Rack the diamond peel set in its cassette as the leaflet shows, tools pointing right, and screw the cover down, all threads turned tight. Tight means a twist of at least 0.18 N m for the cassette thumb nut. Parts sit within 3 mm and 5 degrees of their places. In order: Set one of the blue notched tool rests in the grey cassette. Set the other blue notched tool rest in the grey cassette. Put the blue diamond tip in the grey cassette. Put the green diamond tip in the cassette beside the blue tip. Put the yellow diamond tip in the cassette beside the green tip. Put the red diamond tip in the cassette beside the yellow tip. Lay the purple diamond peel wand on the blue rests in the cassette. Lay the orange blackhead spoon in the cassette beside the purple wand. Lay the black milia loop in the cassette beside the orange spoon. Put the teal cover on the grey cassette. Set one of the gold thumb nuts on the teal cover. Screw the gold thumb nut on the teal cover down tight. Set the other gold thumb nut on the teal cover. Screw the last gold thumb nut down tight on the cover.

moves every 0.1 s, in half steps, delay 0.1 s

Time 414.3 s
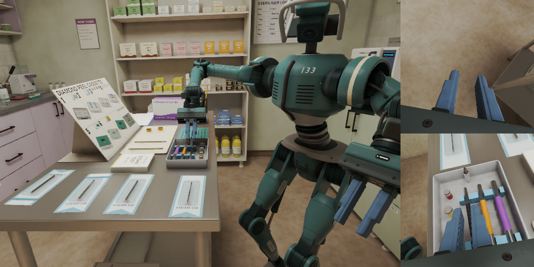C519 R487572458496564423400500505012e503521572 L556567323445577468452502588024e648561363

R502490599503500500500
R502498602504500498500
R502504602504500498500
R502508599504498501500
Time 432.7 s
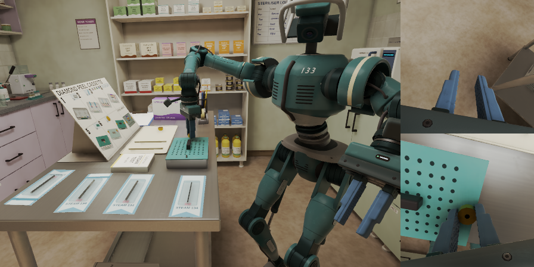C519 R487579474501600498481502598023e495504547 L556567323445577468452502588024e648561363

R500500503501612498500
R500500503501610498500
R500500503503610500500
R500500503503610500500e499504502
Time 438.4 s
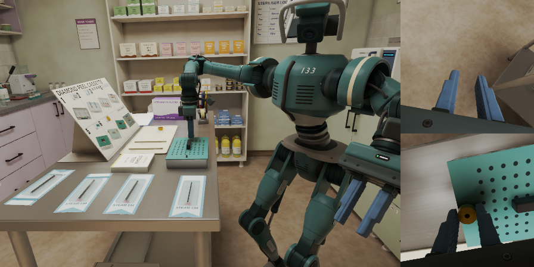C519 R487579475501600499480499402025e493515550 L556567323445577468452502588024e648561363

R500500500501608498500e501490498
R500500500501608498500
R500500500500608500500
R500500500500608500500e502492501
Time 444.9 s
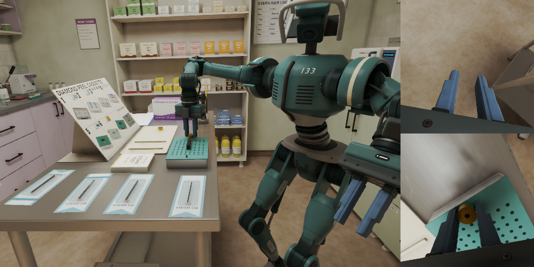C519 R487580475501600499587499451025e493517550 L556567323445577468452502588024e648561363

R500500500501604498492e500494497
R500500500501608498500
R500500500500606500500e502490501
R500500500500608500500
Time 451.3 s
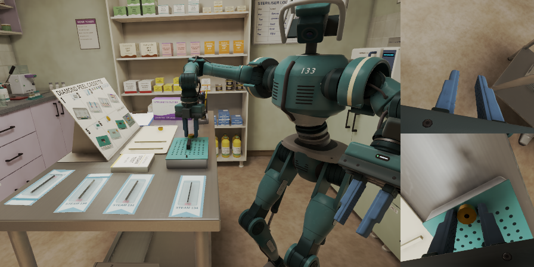C519 R487580475501600499595498469031e493517550 L556567323445577468452502588024e648561363

R500500500500516500489
R500500500500538500500
R500500500500568500500
R500500500500592500500
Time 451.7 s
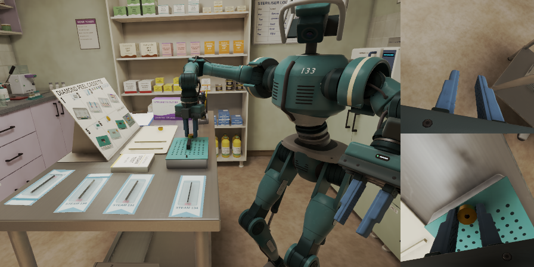C519 R487580475501600499587498451024e493517550 L556567323445577468452502588024e648561363

R500500500500604500500e501492498
R500500500500608500494
R500500500500608500500
R500500500500608500500e501492498
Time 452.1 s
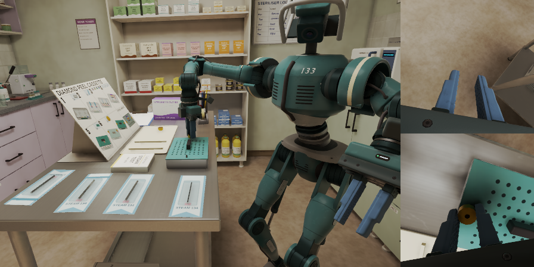C519 R487580475501600499528498404024e493516550 L556567323445577468452502588024e648561363

R500500500500606500500
R500500500500608500500
R500500500501608498500e501490498
R500500500501608498500
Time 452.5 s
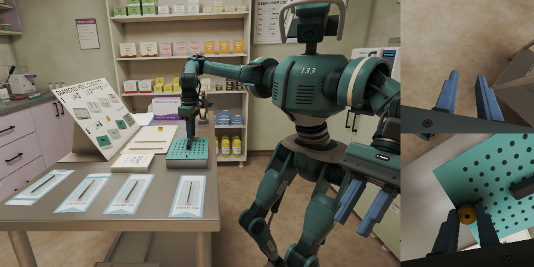C519 R487580475501600498452499413024e493514550 L556567323445577468452502588024e648561363

R500500500500608500500
R500500500500608500500
R499500502500608500500e503488500
R499500502501606498500
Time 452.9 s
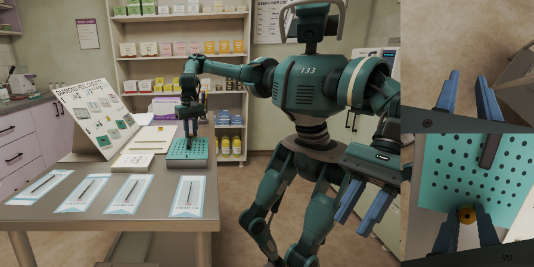C519 R487580475501600498403501474024e493513549 L556567323445577468452502588024e648561363

R500500500501606498500
R502500501501608498500
R502500501500608500500
R502500501501608498500e503488497
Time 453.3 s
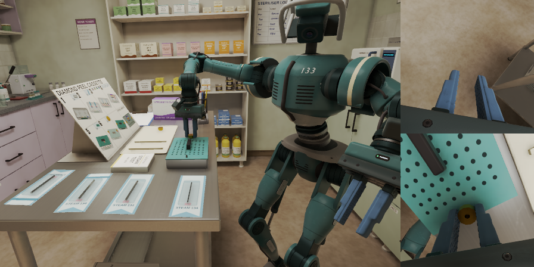C519 R487580475501600498413502550024e494512549 L556567323445577468452502588024e648561363

R502500501501608498500
R502500501501608498500
R502500501501606498500
R502500501501606498500e502486494
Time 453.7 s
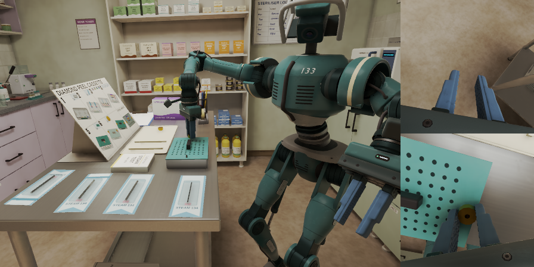C519 R487580475501600498475502597024e494510549 L556567323445577468452502588024e648561363

R502500501501608498500
R502500501501608498500
R502500501501608498500
R502500501501606498500e502486494
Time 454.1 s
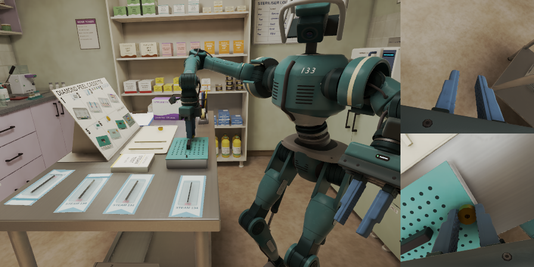C519 R487580475501600498552501585024e494508548 L556567323445577468452502588024e648561363

R500500500501608498500
R499500502501600498500
R499500502501564498500
R499500502501524498500
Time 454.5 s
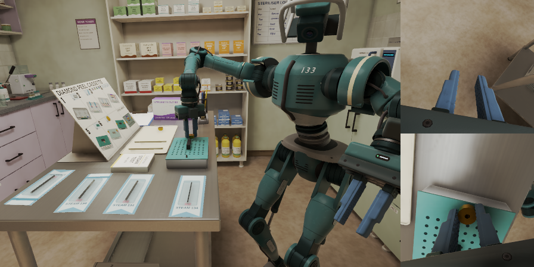C519 R487580475501600498596500528024e495505548 L556567323445577468452502588024e648561363

hold
hold
R500500500500482500510
R500500500500460500508
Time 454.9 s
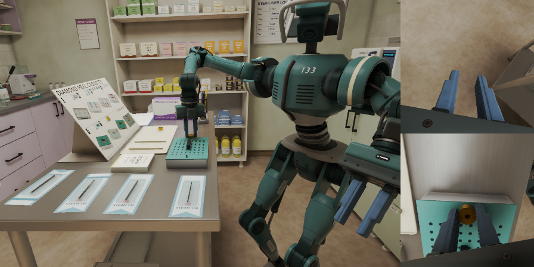C519 R487580475501600498597499525024e495506548 L556567323445577468452502588024e648561363

R500500500500430500500
R500500500500404500500e500504500
R500500500500392500500
R500498500499388502500
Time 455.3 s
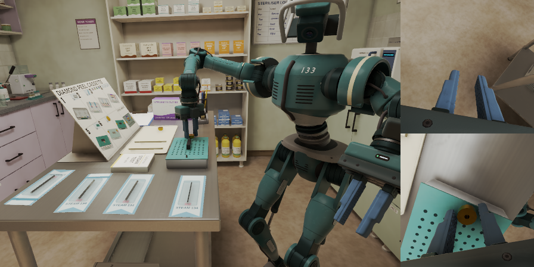C519 R487580475502600498568500574032e495507548 L556567323445577468452502588024e648561363

R500500500499388502500
R500502500500388500500
R500500500500388500500e498504499
R500500500500388500500
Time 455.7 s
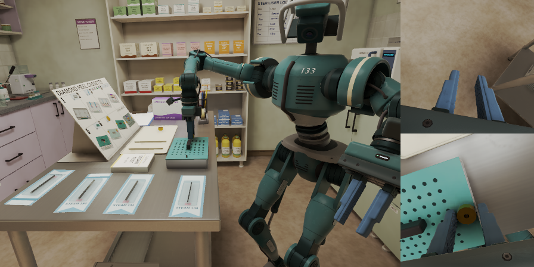C519 R487580475501600498492502600032e494510549 L556567323445577468452502588024e648561363

R500498500499388502500
R500500500500388500500
R500500500500388500500e499506502
R500500497500388500500
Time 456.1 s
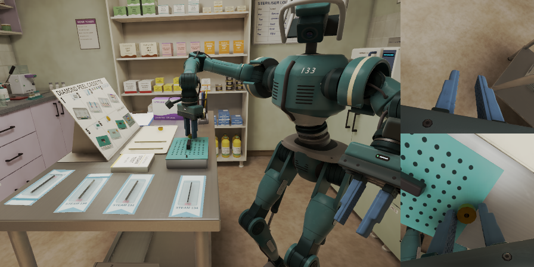C519 R487580475501600499421502561032e494511549 L556567323445577468452502588024e648561363

R500500500498388499500
R500502500498388499500
R500500500500388500500e499504502
R500500500499388502500
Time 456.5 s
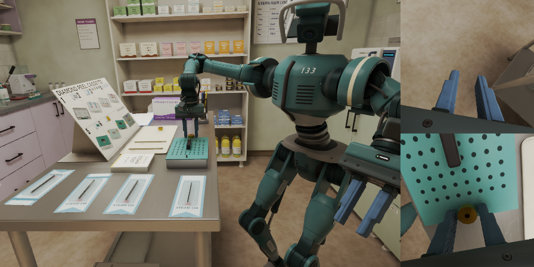C519 R487580475502600498401502483032e493513549 L556567323445577468452502588024e648561363

R500500500499388502500
R500500500500388500500e499508502
R500500500500388500500
R500500500500386500500e500502500
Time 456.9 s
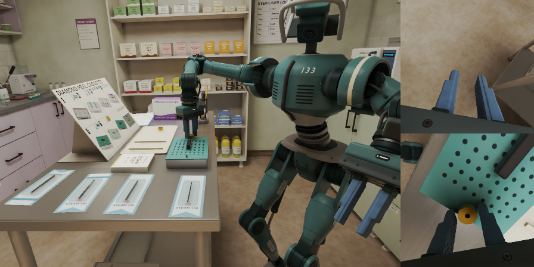C519 R487580475501600498446499416032e493515550 L556567323445577468452502588024e648561363

R500500500500386500500
R500500500500396500500
R500500500500434500500
R500500500
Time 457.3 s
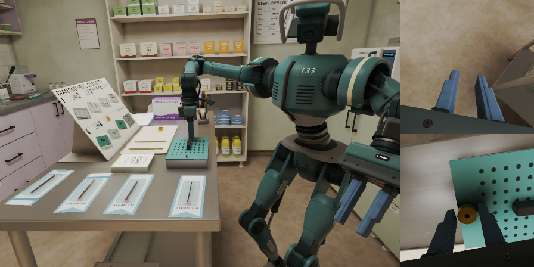C519 R487580475501600499520498402032e493516550 L556567323445577468452502588024e648561363

hold
hold
R500500500500516500486
R500500500500538500500
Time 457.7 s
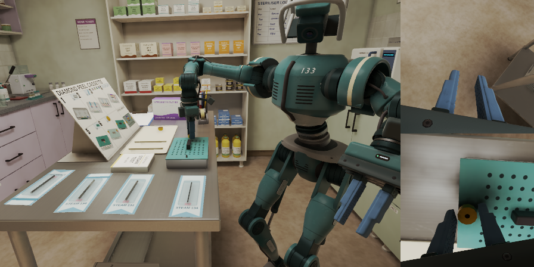C519 R487580475501600498523498403031e493516550 L556567323445577468452502588024e648561363

R500500500500568500500e501490498
R500500500500590500500
R500500500500600500500
R500500500501604498500
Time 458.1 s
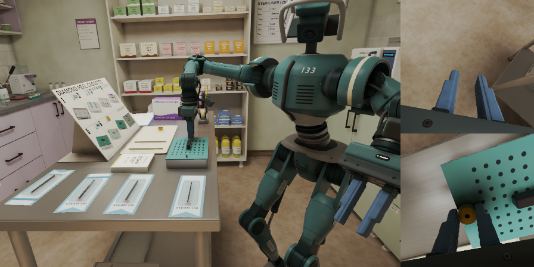C519 R487580475501600498470499405024e493515550 L556567323445577468452502588024e648561363

R500500500501604498490e501490498
R500500500500604500500
R500500500500604500500
R500500500501604498500
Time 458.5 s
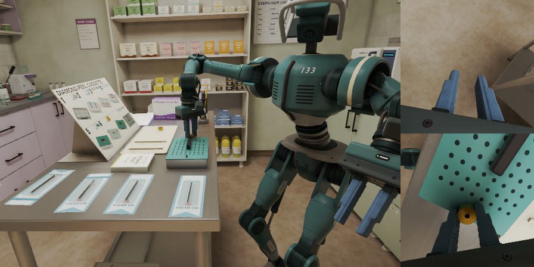C519 R487580475501600498412500452023e493514550 L556567323445577468452502588024e648561363

R500500500501604498500e501492498
R500500500501604498500
R500500500501602498500e503486497
R502500501501604498500
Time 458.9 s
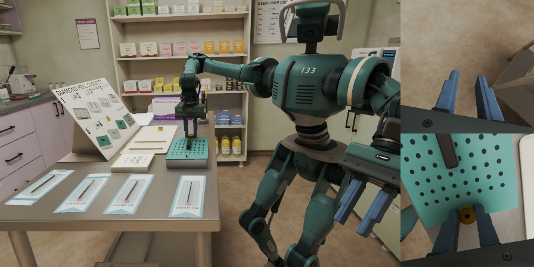C519 R487580475501600498404502526023e494512549 L556567323445577468452502588024e648561363

R502500501500604500500
R502500501501600498500
R502500501501584498500
R500500500501568498500e501490498
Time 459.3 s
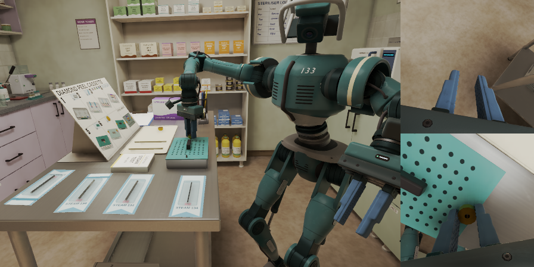C519 R487580475501600498447502585023e494511549 L556567323445577468452502588024e648561363

R502500501500558500500
R502500501500556500500
R502500501501556498500
R500500500501556498500
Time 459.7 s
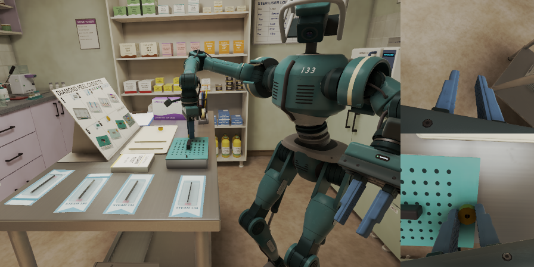C519 R487580475501600498488502599023e494509549 L556567323445577468452502588024e648561363

R500500500500556500500
R502500501500556500500e503490497
R502500501500556500500
R502500501501556498500
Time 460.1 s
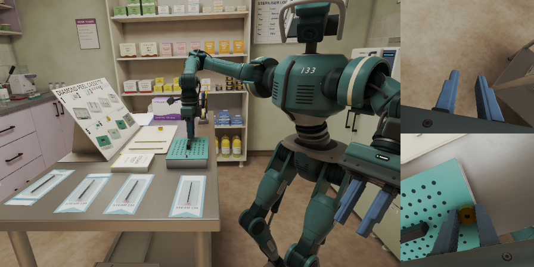C519 R487580475501600498529502596023e494508548 L556567323445577468452502588024e648561363

R500500500501556498500
R500500500500556500500
R500500500500556500500
R500500500501556498500
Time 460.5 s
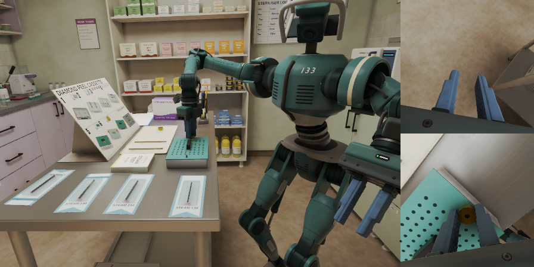C519 R487580475501600498565501576023e494507548 L556567323445577468452502588024e648561363

R499500502501556498500e503490497
R499500502500556500500
R499500502500556500500
R499500502501552498500
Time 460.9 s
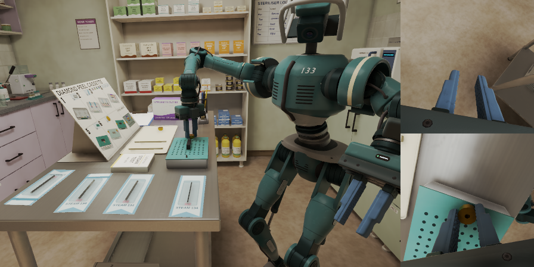C519 R487580475501600498591500542023e495506548 L556567323445577468452502588024e648561363

R499500502501534498500
hold
hold
hold
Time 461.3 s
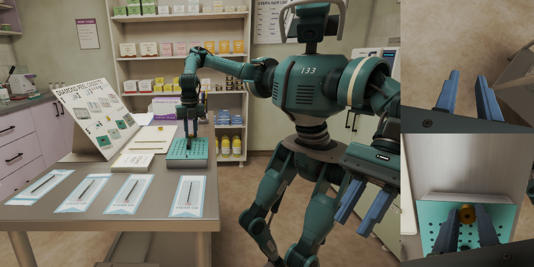C519 R487580475501600498597499523023e495506548 L556567323445577468452502588024e648561363

R499500502500482500510
R499500502500462500508
R500500500500438500500
R501500498500420500500e498502499
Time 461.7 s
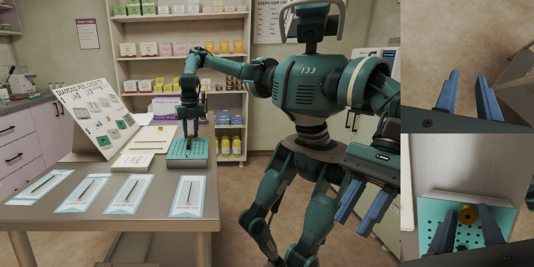C519 R487580475501600498591500541031e495507548 L556567323445577468452502588024e648561363

R500500500500410500500
R500498500500410500500
R500500500500410500500
R500500500500410500500
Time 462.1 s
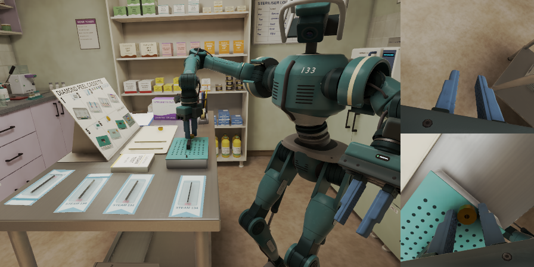C519 R487580475501600498547501588031e494508548 L556567323445577468452502588024e648561363

R500500500500408500500
R500500500499416502500e500502503
R500500500499446502500
R500500500500480500500
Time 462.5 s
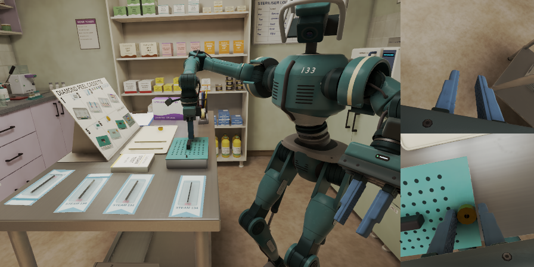C519 R487580475501600498487502599031e494509549 L556567323445577468452502588024e648561363

hold
hold
R500500500500518500486
R500500500500534500500
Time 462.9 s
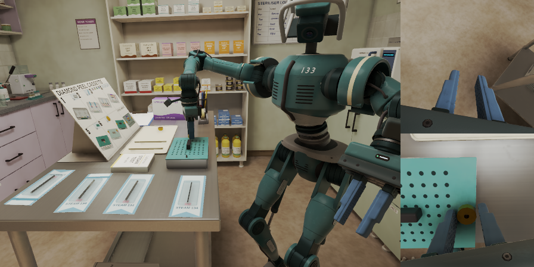C519 R487580475501600499484502599031e494509549 L556567323445577468452502588024e648561363

R500500500500546500500
R500500500500550500500
R500500500500552500500
R500500500500552500500
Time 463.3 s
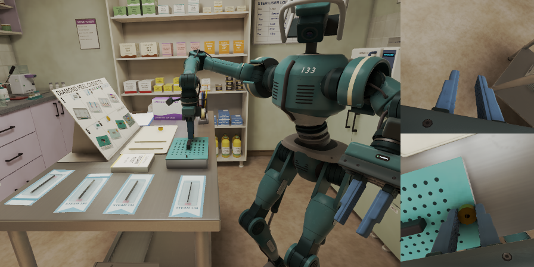C519 R487580475501600498518502598024e494509548 L556567323445577468452502588024e648561363

R500500500500554500490e503490497
R499500502500554500500
R499500502500552500500
R499500502500552500500
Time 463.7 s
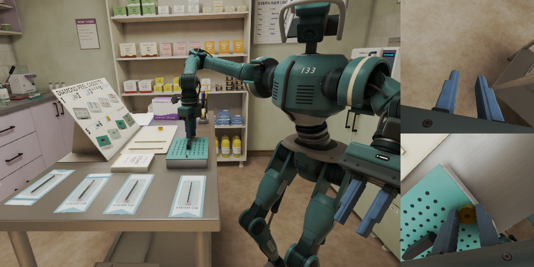C519 R487580475501600498555501584024e494508548 L556567323445577468452502588024e648561363

R499498502500552500500
R499498502501552498500
R500498500503554500500e502488494
R500500500502554501500
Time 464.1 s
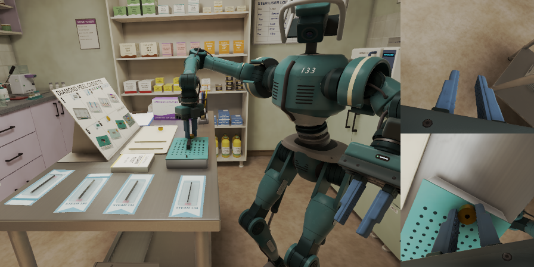C519 R487580475502600498583500556024e495507548 L556567323445577468452502588024e648561363

R500500500500552500500
R500500500500548500500
R500498500500530500500
hold
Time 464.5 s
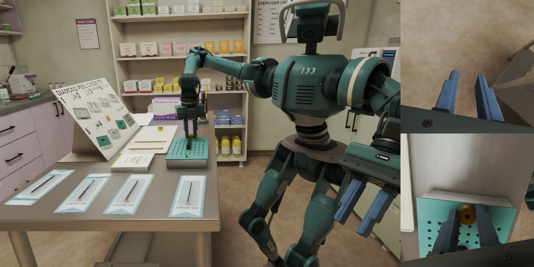C519 R487580475501600498597499524023e495506548 L556567323445577468452502588024e648561363

hold
hold
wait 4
R500496500500484500510
R500496500500464500508
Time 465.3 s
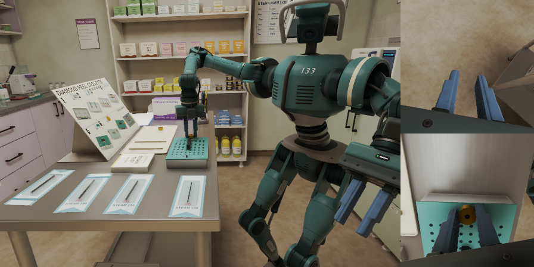C519 R487580475501600498597499523024e495506548 L556567323445577468452502588024e648561363

R500500500500440500500
R500502500500420500500e499504502
R500500500500410500500
R501500498499408502500
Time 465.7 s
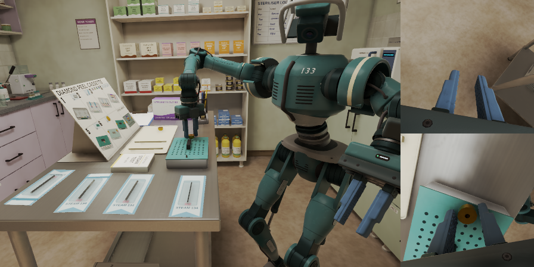C519 R487580475501600499575500566031e495507548 L556567323445577468452502588024e648561363

R500502500500410500500
R500502500500410500500
R500500500500410500500e499504502
R502500501500416500500
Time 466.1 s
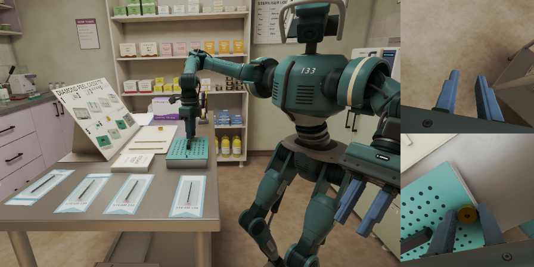C519 R487580475501600498517501598031e494509548 L556567323445577468452502588024e648561363

R500498500500446500500
R500500500
hold
hold
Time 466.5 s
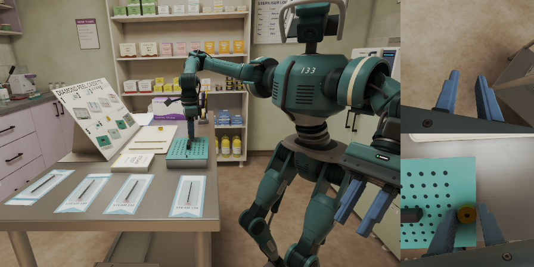C519 R487580475501600499485501599031e494510548 L556567323445577468452502588024e648561363

hold
hold
R500502500
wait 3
R500500500500516500486
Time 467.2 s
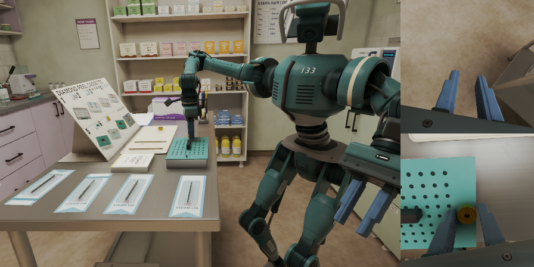C519 R487580475501600499486501599031e494510548 L556567323445577468452502588024e648561363

R500500500500534500500
R500500500500544500500
R499500502500548500500e503490500
R499500502500552500500
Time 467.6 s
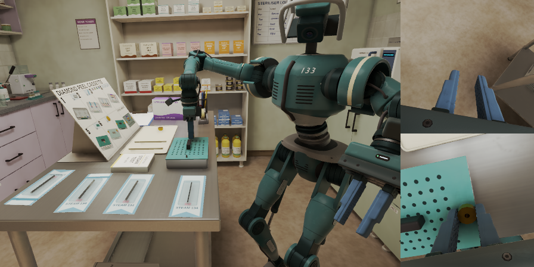C519 R487580475501600499510501599024e494509548 L556567323445577468452502588024e648561363

R499500502500552500500
R499498502500552500490
R499498502500550500500
R499498502500550500500
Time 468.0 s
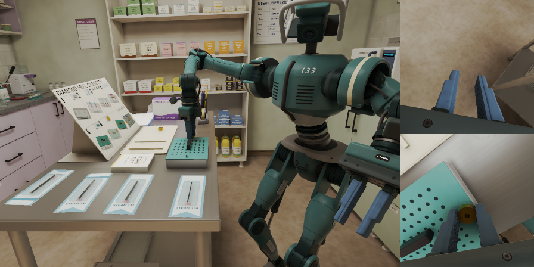C519 R487580475501600498547501588024e494508548 L556567323445577468452502588024e648561363

R499498502500552500500
R499498502502552501500
R499498502502552501500e503488497
R499498502500550500500
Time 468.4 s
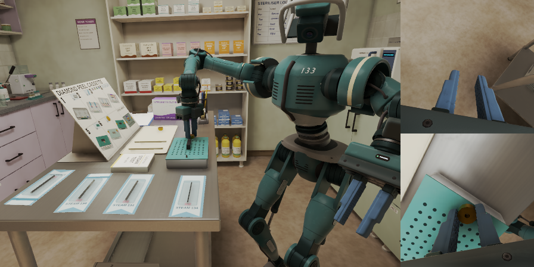C519 R487580475501600498577500564024e495507548 L556567323445577468452502588024e648561363

R499498502500550500500
R499498502501552498500
R499498502503548500500
R499498502502530501500
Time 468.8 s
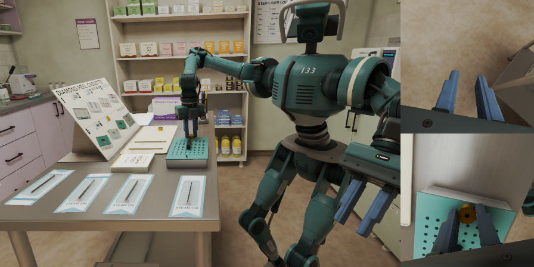C519 R487580475502600498595499531024e495506547 L556567323445577468452502588024e648561363

hold
hold
R499498502500484500510
R499498502500462500507
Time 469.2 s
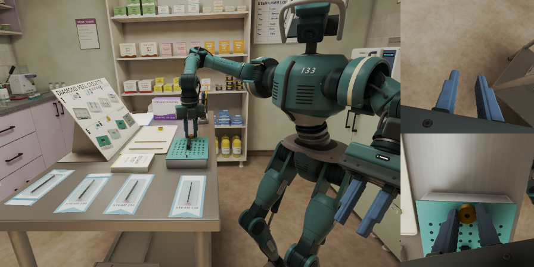C519 R487580475501600499597499524024e495506548 L556567323445577468452502588024e648561363

R500498500500438500500e500500500
R502502501500420500500
R500500500499412502500
R500500500500408500500
